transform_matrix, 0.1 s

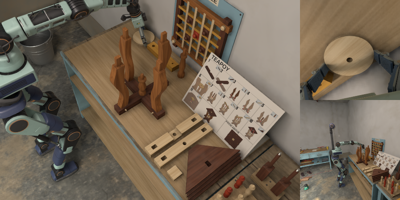R 784 -14 19, 23 -14 -96, 49 87 -1, 130. Base. Camera -38 -1112 1247, 37 46 -81, 79 -61 1
matrix: -0.837 0.494 0.233 0.784 0.474 0.869 -0.143 -0.014 -0.273 -0.009 -0.962 0.019; gripper: 0.130
base: 0.000 0.000 0.000

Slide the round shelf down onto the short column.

matrix: -0.837 0.495 0.234 0.785 0.474 0.869 -0.142 -0.015 -0.273 -0.008 -0.962 0.040; gripper: 0.121
